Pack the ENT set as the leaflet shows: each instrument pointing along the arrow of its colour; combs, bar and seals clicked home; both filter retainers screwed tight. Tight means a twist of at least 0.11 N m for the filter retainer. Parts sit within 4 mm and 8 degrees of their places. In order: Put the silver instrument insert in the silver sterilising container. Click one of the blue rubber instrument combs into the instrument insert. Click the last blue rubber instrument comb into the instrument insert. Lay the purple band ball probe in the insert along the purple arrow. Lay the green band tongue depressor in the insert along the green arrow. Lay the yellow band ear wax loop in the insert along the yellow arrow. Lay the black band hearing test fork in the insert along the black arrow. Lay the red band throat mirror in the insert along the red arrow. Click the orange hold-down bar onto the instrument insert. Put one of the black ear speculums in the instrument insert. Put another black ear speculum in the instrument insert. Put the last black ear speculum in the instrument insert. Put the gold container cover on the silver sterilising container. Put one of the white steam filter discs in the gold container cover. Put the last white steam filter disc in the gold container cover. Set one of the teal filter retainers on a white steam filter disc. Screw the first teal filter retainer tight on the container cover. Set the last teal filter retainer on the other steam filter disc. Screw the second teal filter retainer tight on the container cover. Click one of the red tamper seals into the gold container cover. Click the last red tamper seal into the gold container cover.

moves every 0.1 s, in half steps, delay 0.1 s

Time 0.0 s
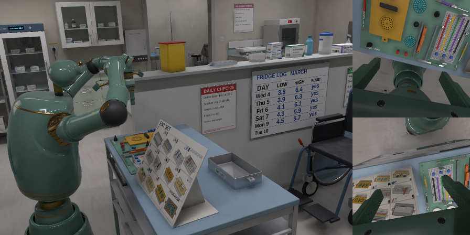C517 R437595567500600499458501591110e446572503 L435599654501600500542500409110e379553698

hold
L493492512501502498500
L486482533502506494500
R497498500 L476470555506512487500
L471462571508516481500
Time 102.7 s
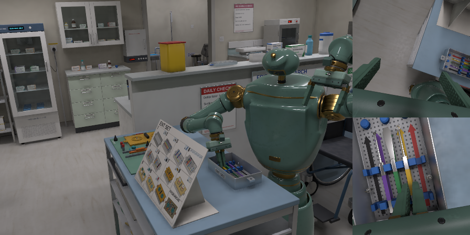C517 R552664578514593467408500462007e514637657 L623576501461589477450500586110e704567513

hold
R500500500500498500510
R502500501500498500505
R502498501500500500500
hold
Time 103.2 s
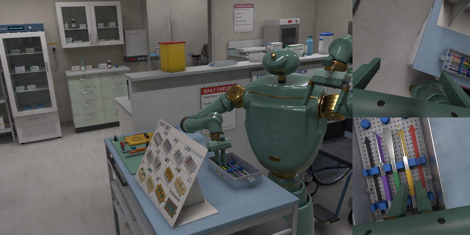C517 R552665578514593467408500461012e514637657 L623576501461589477450500586110e704567513

hold
hold
R500484500
R500468500
R500450500e485476483
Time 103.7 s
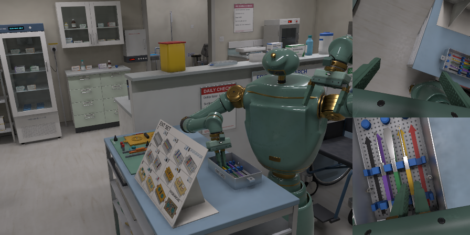C517 R552663577514593467408500461012e514636657 L623576501461589477450500586110e704567513

R494440501500504500500
R468438502504520501500
R438446507509538502508
R421468516512552502500
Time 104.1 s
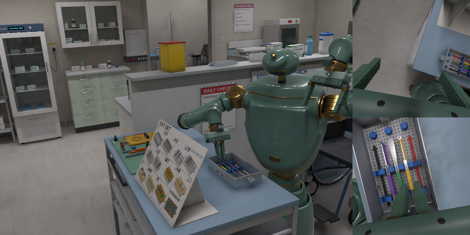C517 R549652578512594467406500467012e510628654 L623576501461589477450500586110e704567513

R416490527513560503500
R422500540514564501500
R429502550516566500500
R436502557515566497500
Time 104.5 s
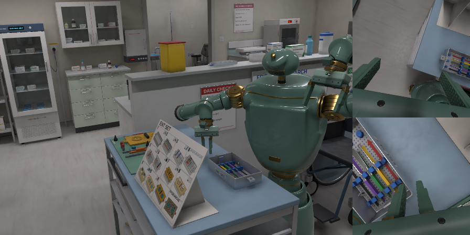C517 R532649583499597474400501507020e507618661 L623576501461589477450500586110e704567513

R441502560514566496500
R442500559514566496500
R439502556513566493500
R432502546512564492500
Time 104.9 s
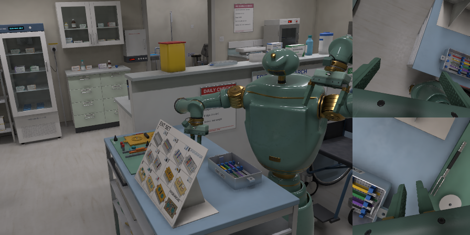C517 R519649595493599487415501553020e507611671 L623576501461589477450500586110e704567513

R427506536510562490500
R423514525508558491500
R429526515506550492500
R452540508504536495500
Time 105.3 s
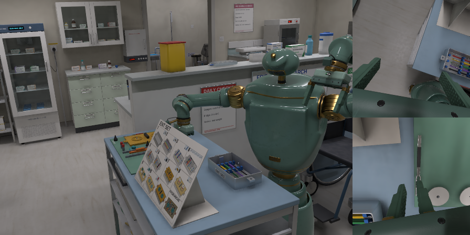C517 R504651603497600496447502585020e508608676 L623576501461589477450500586110e704567513

R480544502503520497500
R497530500
hold
hold
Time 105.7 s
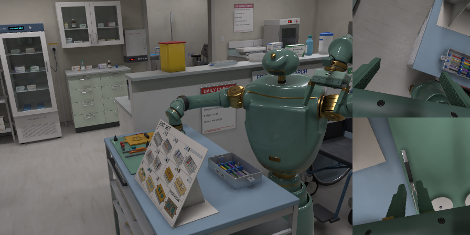C517 R498659604500600499463501593020e508610676 L623576501461589477450500586110e704567513

hold
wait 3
R501498498
hold
hold
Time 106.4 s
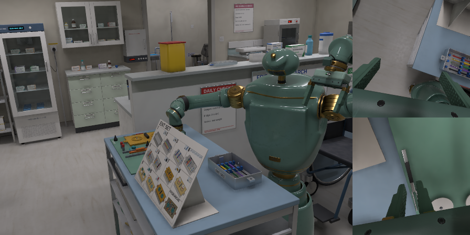C517 R498659603500600499463501593020e508610676 L623576501461589477450500586110e704567513

hold
R502516501
R500532500
R500538500
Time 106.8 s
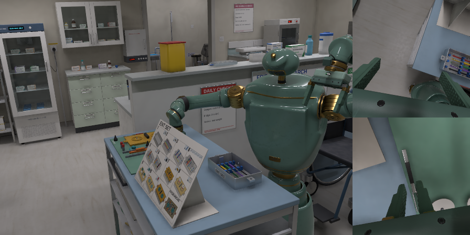C517 R498661603500600499463501593020e508611676 L623576501461589477450500586110e704567513

R499530502
R500522503
R502514501
R502508501
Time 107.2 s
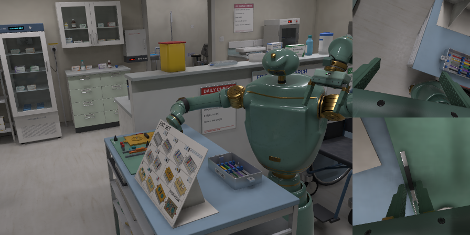C517 R498667603500600499463501593020e508613676 L623576501461589477450500586110e704567513

hold
hold
R500498500500502500480
hold
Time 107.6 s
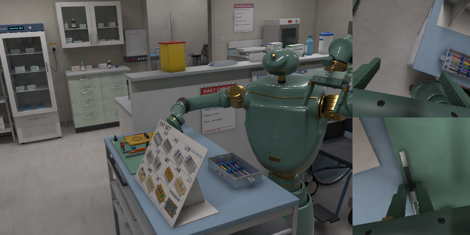C517 R498668603500600498463501593017e508614676 L623576501461589477450500586110e704567513

R500498500500500500500
hold
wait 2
R502474501
R503448500500502500500
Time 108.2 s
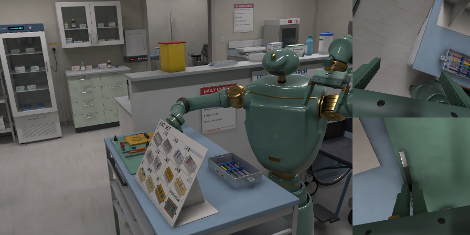C517 R498667603500600499463501593007e508614676 L623576501461589477450500586110e704567513

R514424496500510500500
R533418488500520500500
R559438481502534501500
R581468473503546500500
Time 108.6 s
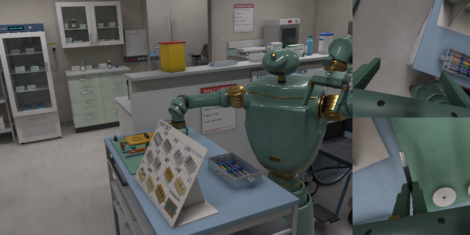C517 R502652602499600498473502596007e507609675 L623576501461589477450500586110e704567513

R591490470503552500500
R592500469503556500500
R591504470503558500500
R587502472501558498500
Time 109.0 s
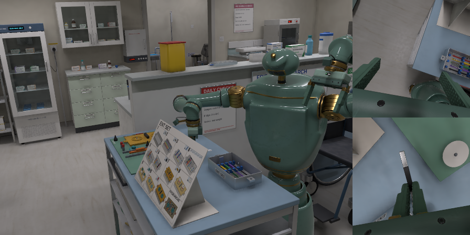C517 R521650596499600501511500599007e505607666 L623576501461589477450500586110e704567513

R587502472501560498500
R587502472501560498500
R587502472501560498500
R587502472500560497500
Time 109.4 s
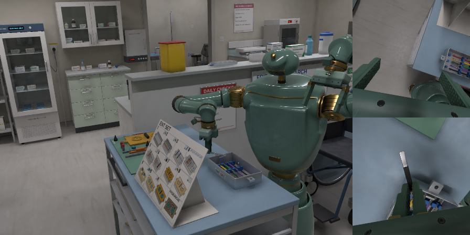C517 R539651590501600502552498586007e504605653 L623576501461589477450500586110e704567513

R588502471500558497500
R589502469500554497500
R591504470500550497500
R588506471500544497500e524494419
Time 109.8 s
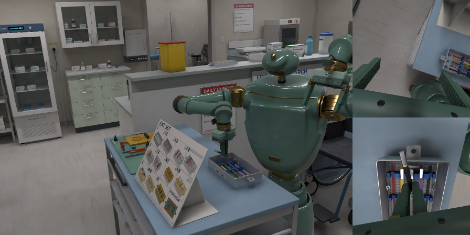C517 R557652583503600502581496558007e506602637 L623576501461589477450500586110e704567513

R570510477498532499500e522504435
R548514485498522499500
R525510495
R510504498
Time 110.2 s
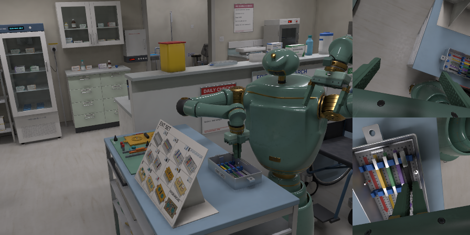C517 R570654579504600501592496539007e510601623 L623576501461589477450500586110e704567513

R503500500
hold
R499502502
R497516500
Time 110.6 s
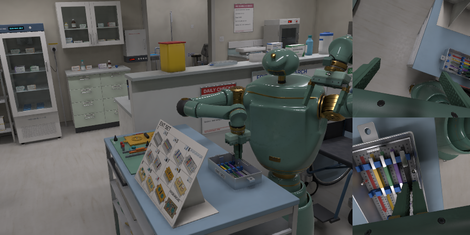C517 R570655579505600501592495539007e510602622 L623576501461589477450500586110e704567513

R498532499
R500538500
R500534500
R500526500
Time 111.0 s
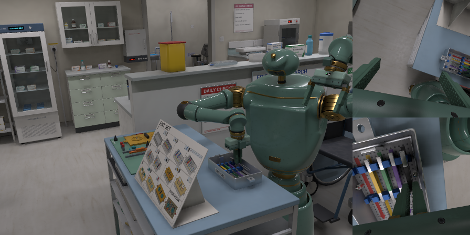C517 R570661579505600501592495539007e511606623 L623576501461589477450500586110e704567513

R502520501
R502514501
R499510502498500499500
hold
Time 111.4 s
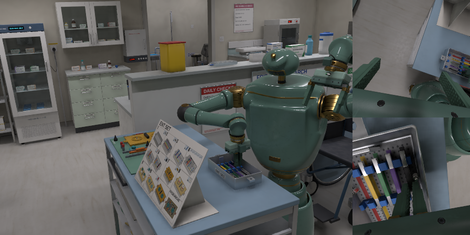C517 R570665579505600501592495539007e511609623 L623576501461589477450500586110e704567513

hold
hold
R500500500500500500510
R500500500500500500505
hold
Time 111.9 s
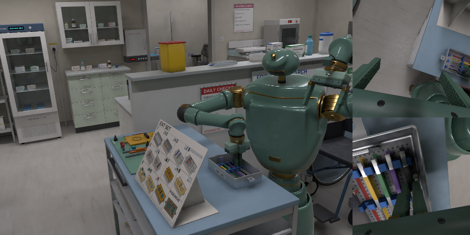C517 R570666579505600501592495539016e511610624 L623576501461589477450500586110e704567513

R502498501
hold
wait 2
R500484500
R500466500
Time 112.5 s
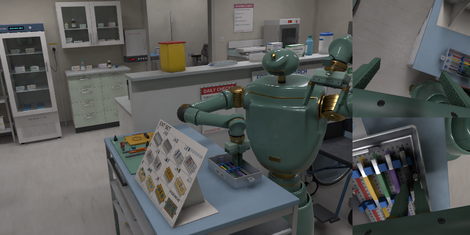C517 R570665579505600501592495539012e511610624 L623576501461589477450500586110e704567513

R500450500
R496440505500502500500
R466436524500504500500e482456542
R431444547500506503503e468466587
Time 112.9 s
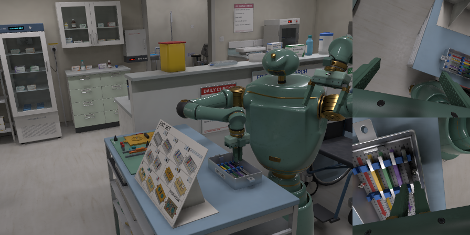C517 R570656579505600500592495539012e510603623 L623576501461589477450500586110e704567513

R403466569500506503500
R392488577
R389500583499498504500
R391502587499494504500
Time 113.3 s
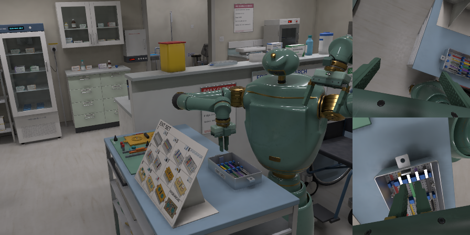C517 R552649591504600499593497536015e504598647 L623576501461589477450500586110e704567513

R394502589501492506500
R397502592501492506500
R399502596499494507500
R403502601499496507500
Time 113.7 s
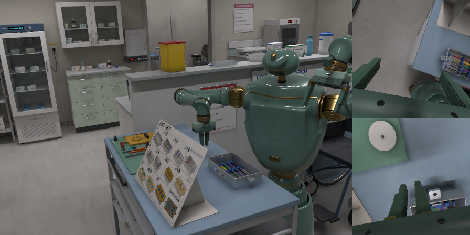C517 R530649609501600498592500540015e508599678 L623576501461589477450500586110e704567513

R406502604499500507500
R409502606499506507500
R413502607498516506500
R416502607499524507500e567496572
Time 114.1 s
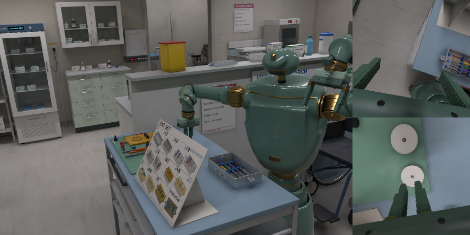C517 R511649629496600496592505540015e521597703 L623576501461589477450500586110e704567513

R421502604499532507500e560500556
R427502600501540506500e550500543
R429500597501548506500e542500534
R432500594502552507500
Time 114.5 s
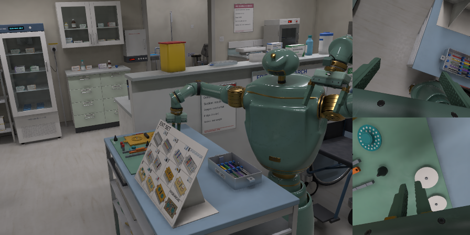C517 R494650650492600496598509519015e534596716 L623576501461589477450500586110e704567513

R433500592502556507500
R434500588502558507500
R434500585503560505500e503498503
R434500585503560505500e495498496
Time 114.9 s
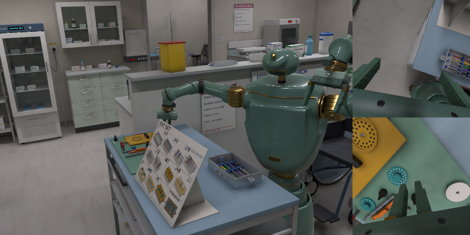C517 R480650669488599500597512480015e539595719 L623576501461589477450500586110e704567513

R432502584503560505500e485500490
R432502584505560507500e479502485
R429500584506558505500
R426500585505554504500
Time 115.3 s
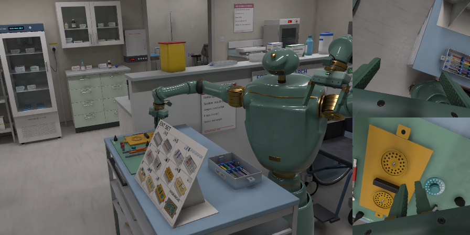C517 R466650686487599508580515442015e537595718 L623576501461589477450500586110e704567513

R421498582505550504500
R419500584506546505500
R424506578506538505500
R432512568505530504500
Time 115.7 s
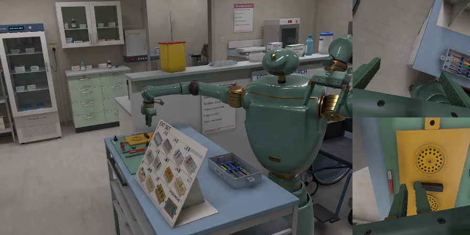C517 R450650704490598514554518417015e527596710 L623576501461589477450500586110e704567513

R447524553503520503500
R469540532503514503500
R485540516505508504500
hold
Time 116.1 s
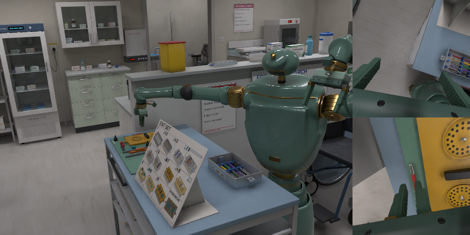C517 R439655715492598517539519410015e516599696 L623576501461589477450500586110e704567513

hold
hold
hold
R500518500
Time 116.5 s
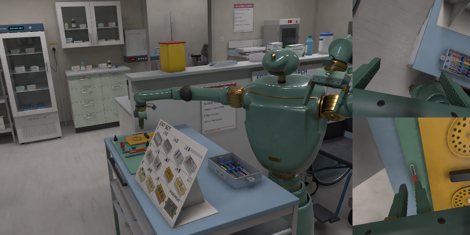C517 R439658716491598518538520410015e515600695 L623576501461589477450500586110e704567513

R500534500501502498500
R498538499
R498532499
R502522501
